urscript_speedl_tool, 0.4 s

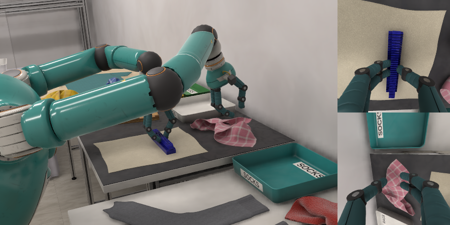R 164 374 1183, 35 93 15, -85 38 -36, 27, tips 0 -23 145, 12 21 147, -12 21 146. L -61 465 1241, 6 100 3, 93 -7 36, 9, tips 0 14 145, 12 -12 147, -12 -13 146. Base. Camera 498, -2 30 95, 100 8 0

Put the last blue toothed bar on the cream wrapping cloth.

speedl(in_tool([-0.007, 0.026, -0.003, -0.08, 0.01, 0.02]), a=5) # right
rq_move(199) # right
set_thumb([0.000, 0.000, 0.000]) # right
set_index([0.000, 0.000, 0.000]) # right
set_middle([0.000, 0.003, 0.000]) # right
speedl(in_tool([0.000, 0.000, 0.000, 0.00, 0.00, 0.00]), a=5) # left
rq_move(228) # left
set_thumb([0.000, 0.050, 0.020]) # left
set_index([0.000, -0.049, 0.017]) # left
set_middle([0.000, -0.044, 0.017]) # left
set_base([0.000, 0.000, 0.000])
